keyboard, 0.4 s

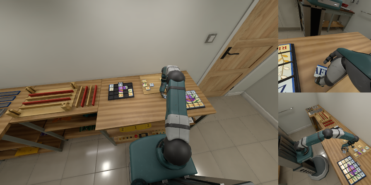R 261 751 583, 41 91 -10, -66 22 -72, 34, tips 15 13 124, 15 81 125, 7 43 74. Base. Head -8 51. Camera 796, 0 78 63, 100 0 0

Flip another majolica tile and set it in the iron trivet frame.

> f11 k6 q11 j10
